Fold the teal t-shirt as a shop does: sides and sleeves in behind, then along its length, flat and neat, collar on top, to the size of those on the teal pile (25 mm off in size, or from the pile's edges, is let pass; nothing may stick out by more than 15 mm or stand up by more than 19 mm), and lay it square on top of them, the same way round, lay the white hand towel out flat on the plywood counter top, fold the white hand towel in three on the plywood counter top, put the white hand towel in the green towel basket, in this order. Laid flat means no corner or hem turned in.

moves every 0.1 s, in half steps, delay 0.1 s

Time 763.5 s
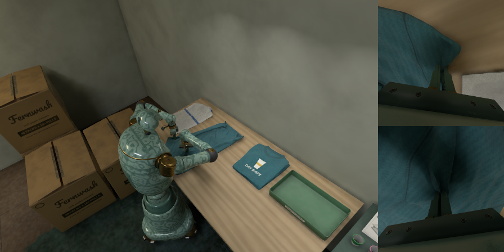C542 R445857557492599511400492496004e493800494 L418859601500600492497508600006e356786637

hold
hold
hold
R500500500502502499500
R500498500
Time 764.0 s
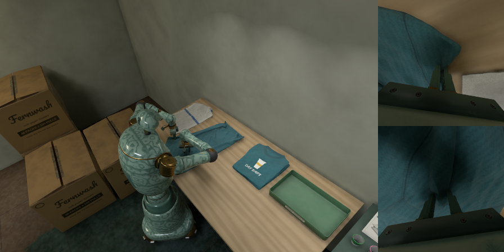C542 R445857557492599511400493496030e493801494 L418859601500600492497508600006e356786637

R502486499500498500500
R503470497500496500500
R505452496500496500500
R506444494500496500500
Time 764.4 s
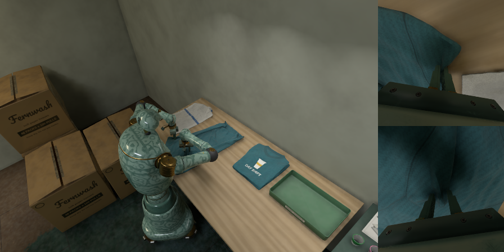C542 R446852556492599512400493495030e495796493 L418859601500600492497508600006e356786637

R503462497500496500500
R502488499
hold
hold
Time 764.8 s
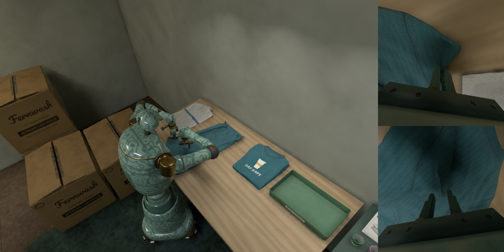C542 R446846556492599512401493493030e496792493 L418859601500600492497508600006e356786637

hold
hold
R510488486499496498500
R523474472499492498500
R530466461499488498500
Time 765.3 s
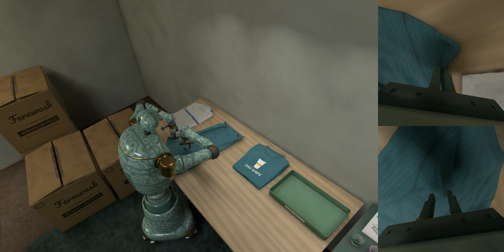C542 R449843553492599511401494490030e498790490 L418859601500600492497508600006e356786637

R534464456497486497500
R540462452497484497500e522474449
R545458448497482497500e522474441
R549458443496482495500e520470435
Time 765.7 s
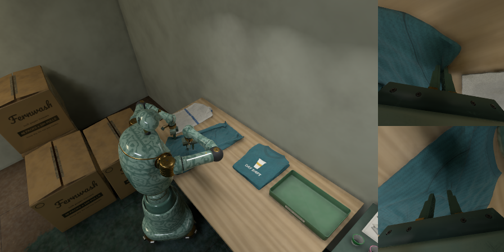C542 R457835542494599509402496478030e503784479 L418859601500600492497508600006e356786637

R551460440496482495500e517470432
R552464438496480495500e513476427
R554466437496480495500
R554472437495484497500
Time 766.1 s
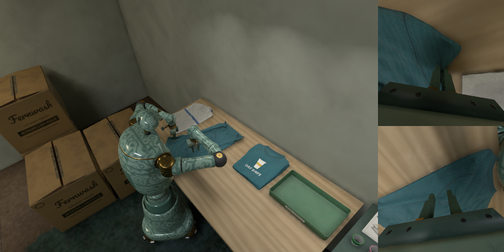C542 R469826528496600507407499464030e506778462 L418859601500600492497508600006e356786637

R554474437495486497500 L498504501
R554478439495488497500
R553480442495490497500
R550482445497490497500
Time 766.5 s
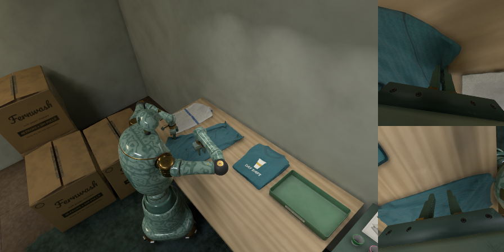C542 R481821515497600504410499456030e505775445 L418859601500600492497508600006e355786637

R547486448496490495500
R541490456495490497500
R538492461495492497500
R535494464497494497500
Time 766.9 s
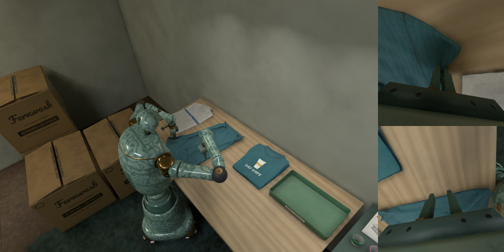C542 R490819505499600501414500449030e502774434 L418859601500600492497508600006e355786637

R527496471497494499500
R514498485
hold
R500500500
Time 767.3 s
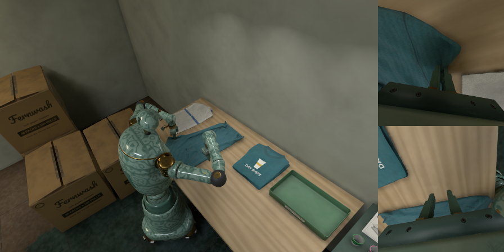C542 R494818501500600500415500447030e500774430 L418859601500600492497508600006e355786637

hold
L500502500502500499497
L500494500502498499500
L500484500502494499500
L501476497500492500500
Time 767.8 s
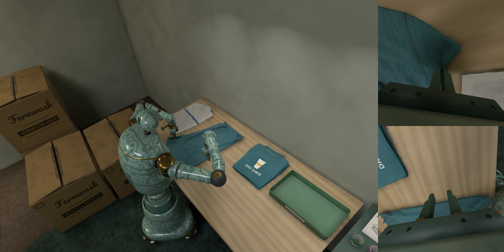C542 R494818501500600500415500447030e500774430 L418857601501600493495507600005e355786637

L503470495502492499500
L504466492504490501504
L507462489504488501500
L512456479507484502500
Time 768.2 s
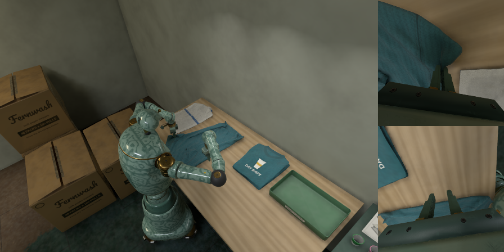C542 R494818501500600500415500447030e500774430 L419850599501600495487505599005e357783638

L516452472509480503500
L520452464511476503500
L524456457511476503500
L527468452514474504500
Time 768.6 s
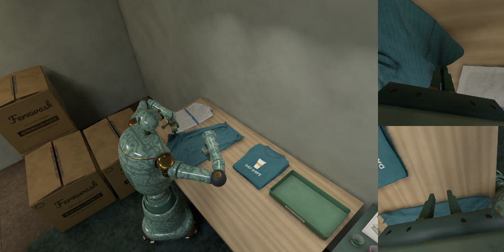C542 R494818501500600500415500447030e500774430 L423840591499600503470497595005e370777638

L527484452514472504500
L529496451513470507500
L530502449513470507500
L532506446513470507500
